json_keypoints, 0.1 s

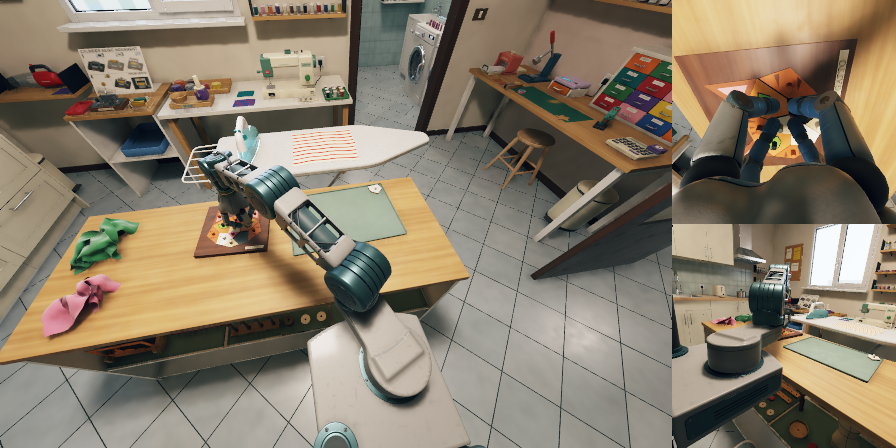R 632 380 75, 1 0 -100, -57 82 -1, 22, tips 0 -21 157, 20 0 157, 0 20 157, -20 0 157. Base. Camera 14 147 751, 61 -13 -78, -21 -98 0
{"arm": {"points": [630.7, 380.4, 194.7, 643.4, 363.2, 74.8, 619.8, 397.4, 74.6], "thumb": [0.0, -20.5, 157.1], "index": [20.2, 0.0, 157.2], "middle": [0.0, 20.1, 157.2], "ring": [-20.1, 0.0, 157.3]}, "base": [0.0, 0.0, 0.000]}

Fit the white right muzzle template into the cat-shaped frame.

{"arm": {"points": [644.4, 316.3, 195.5, 653.3, 296.7, 75.6, 637.2, 335.3, 75.4], "thumb": [0.0, -20.6, 157.1], "index": [20.4, 0.0, 157.2], "middle": [0.0, 20.2, 157.1], "ring": [-20.3, 0.0, 157.3]}, "base": [0.1, 0.0, 0.000]}
